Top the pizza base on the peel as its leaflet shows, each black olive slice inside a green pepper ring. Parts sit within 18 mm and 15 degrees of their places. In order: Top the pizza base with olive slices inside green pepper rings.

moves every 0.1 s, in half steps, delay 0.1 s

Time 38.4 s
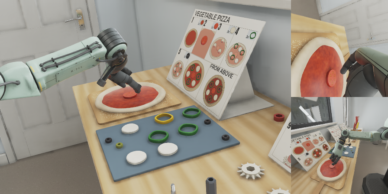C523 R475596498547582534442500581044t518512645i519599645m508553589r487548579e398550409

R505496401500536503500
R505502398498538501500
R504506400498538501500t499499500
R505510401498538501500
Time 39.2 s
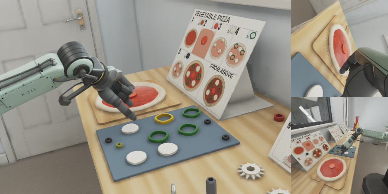C523 R476597455555583506490499600048t520510648i519602650m508553589r487549579e372556391

R503514476499504498500
hold
hold
R498502501
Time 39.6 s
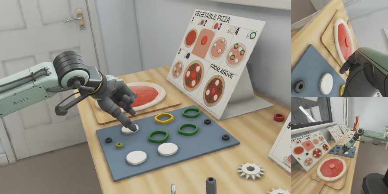C523 R477600448555583503495499600048t520510648i519602650m508553589r487549579e369556390

R499504498t499501499i500497497
R500518494t500505494i501494491
R501530492t501509486i502492486
R499530493t502511482i502492484
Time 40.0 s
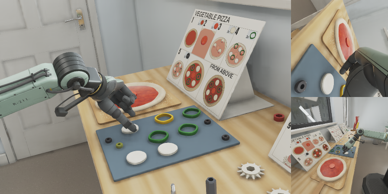C523 R477602447555583503495500600044t520512647i520598646m508553589r487549579e369556390

R499522496t502509487i502492490
R500516497t501508494i501491496
R500510500t500507498i500496499
Rt500507500i501496500
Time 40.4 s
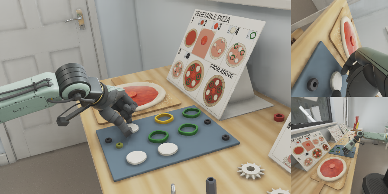C523 R477608446555583503495500600025t522525629i522586630m508553589r487549579e369556390

R500504500t500497502i501498499m500500499
Rt500498502i500496499m500500496r500500497
Rt500498501i500496499r500500496
Rt501503497i500496499m500500496
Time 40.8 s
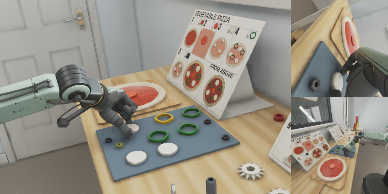C523 R477608446555583503495500600025t521525631i523585630m508553588r487549579e369556390

Rt502504497m500500496r500500497
Ri501496499m500500496r500500497
R500500500t500503498m500500497r500501497
R501498502
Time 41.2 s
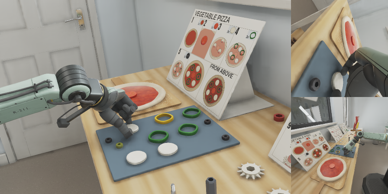C523 R477608446555583503495500600024t523525629i522585630m508553582r487549574e369556390

R501496502
R500494500
R500490500i500495499m500500499r500501499
R500484503
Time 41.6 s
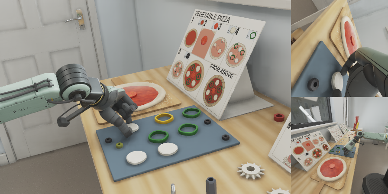C523 R477607446555583503495500600024t523526629i523585631m508553581r487550572e369556390

R498474510
R496468520500502500500
R493466538500504500500
R488466554500508500500
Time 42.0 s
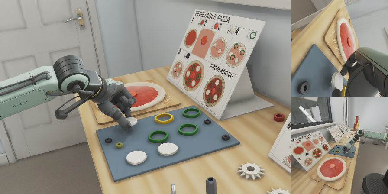C523 R476602449555583503496500600024t523526629i522585631m508553580r487551571e369556390

R484472571500510500500
R482478586500512497500
R479484596500514497500
R479488602502512499500
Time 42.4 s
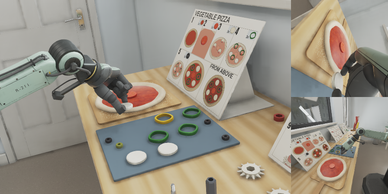C523 R473596464556583498504500600024t523526629i522585631m508553580r487551571e371556391

R479494602502512499500
R479498602502514499500
R477502603502514499500
R477506603502512499500
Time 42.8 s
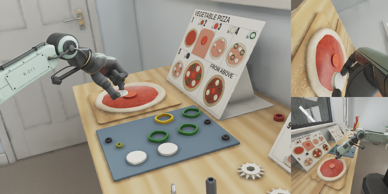C523 R469595486556582491515500599024t523526629i522585631m508553580r487551571e378555399

R479512599502512499500
R481516592502512499500
R484522580500510500500
R486528564500508500500
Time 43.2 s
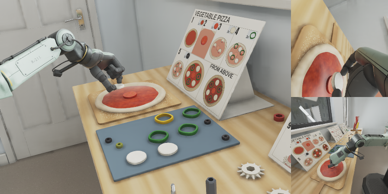C523 R464597508556582485525500597024t523526629i522585631m508553580r487551571e383552413

R491532542
R495534525
R498528513501500502500
R500518503
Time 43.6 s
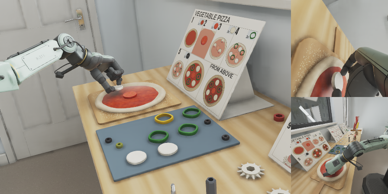C523 R462604518556581483529500596024t523526629i522585631m508553580r487551571e386549422

R500510500
hold
hold
hold
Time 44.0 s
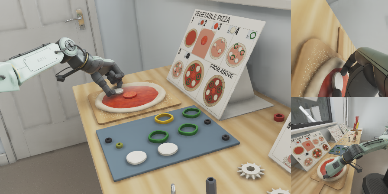C523 R462606519555582483529500596024t523526629i522585631m508553580r487551571e386549422

Rt499501500i500497499
R502502499t499500500i500499500
R500500500t500499500i500501500
R500496500
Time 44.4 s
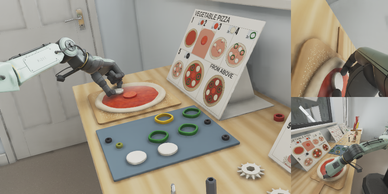C523 R462606519555582483529500596024t522526629i522585631m508553580r487551571e386549422

R502490499t501498500i500502500
R502484496t500497500i500504500m500500502r500499502
R504474483500502500500t497494505i499506503m500500505r500499505
R511466470t495492511i498508508m500500507r500499506
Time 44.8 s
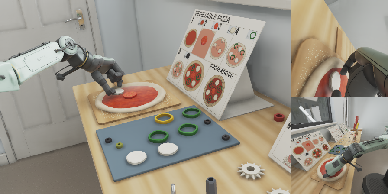C523 R462604519555582483529500596027t523524629i522587631m508553580r487550572e386549422

R520466452500504500500t497491515i498506512m500500506r500499505
R525472434500506500500t499492513i498509514m500500504r500499503
R532478417500508500500t503495508i499507510
R537482408500508500500m500500501r500500501
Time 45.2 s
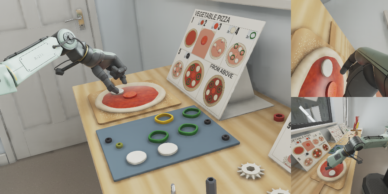C523 R466597508555582482532500595044t519513645i519599645m508552588r487549579e385552415

R538488402498508501500t501499501m500500501
R538492400497508500500
R539496401499510498500
R539498401500510500500t498499500
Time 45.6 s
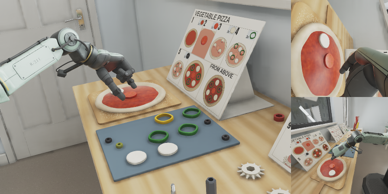C523 R474594487553582479537500593048t521510649i519603650m508552589r487549579e381554404

R538500400498510501500t499499500
R539502401497510500500
R539504401499508498500
R541504400500508500500
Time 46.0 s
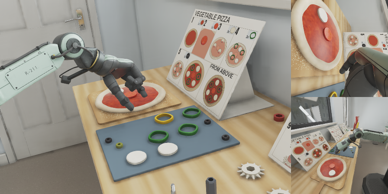C523 R482594464551583476543500590049t520509648i519603650m508552590r487549579e377555396

R539504398500510500500
R538506400497510500500
R536510401497508500500
R538510402500508500500
